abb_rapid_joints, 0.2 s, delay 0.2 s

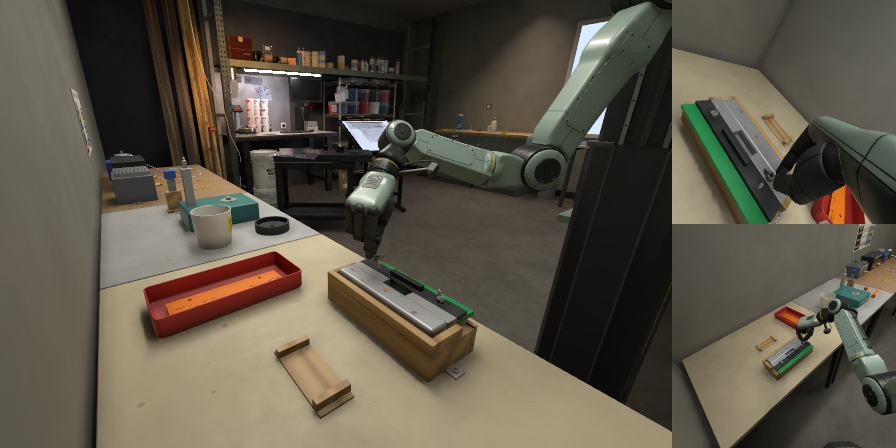R joints 22 19 88 34 -81 -53, 661 -97 118, 9 5 -99, 83 55 10, 0, tips 19 49 148, 22 65 150, 8 54 76, -13 52 68. Torso joints 744. Base. Camera 973 426 395, -38 -86 -34, -91 40 0
MoveAbsJ [22.3,19.3,88.1,34.5,-81.3,-53.1], vmax, fine, tool0;
g_MoveTo 0.0;
Set_thumb [19.3,48.8,148.2];
Set_index [22.0,65.2,149.9];
Set_middle [8.2,54.2,76.1];
Set_ring [-13.4,52.1,67.7];
Set_torso [744.3];
Set_base [0.0,0.0,0.0];

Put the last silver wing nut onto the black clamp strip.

MoveAbsJ [22.8,18.7,88.0,34.9,-81.0,-53.8], vmax, fine, tool0;
g_MoveTo 0.5;
Set_thumb [20.7,63.2,142.8];
Set_index [24.0,51.9,144.7];
Set_middle [8.1,53.3,76.5];
Set_ring [-13.4,52.2,67.7];
